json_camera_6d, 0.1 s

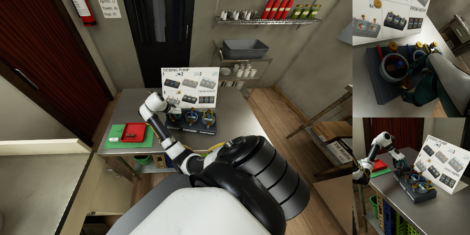R -16 -1 742, -1 64 77, 85 -40 34, 42, tips 15 18 124, 24 75 125, 7 75 125, -10 40 66, -21 39 59. Base. Head -40 50. Camera 682, 0 -64 -77
{"arm": {"position": [-0.016, -0.001, 0.742], "rotation": [-0.527, -0.656, 0.540, 0.850, -0.402, 0.341], "gripper": 0.042, "thumb": [0.015, 0.018, 0.124], "index": [0.024, 0.075, 0.125], "middle": [0.007, 0.075, 0.125], "ring": [-0.010, 0.040, 0.066], "little": [-0.021, 0.039, 0.059]}, "base": [0.000, 0.000, 0.000], "head": [-0.698, 0.872]}

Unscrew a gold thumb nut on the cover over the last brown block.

{"arm": {"position": [-0.016, 0.004, 0.748], "rotation": [-0.529, -0.656, 0.538, 0.848, -0.403, 0.343], "gripper": 0.043, "thumb": [0.015, 0.018, 0.124], "index": [0.024, 0.075, 0.125], "middle": [0.007, 0.076, 0.125], "ring": [-0.010, 0.040, 0.066], "little": [-0.021, 0.039, 0.059]}, "base": [0.000, 0.000, 0.001], "head": [-0.697, 0.872]}
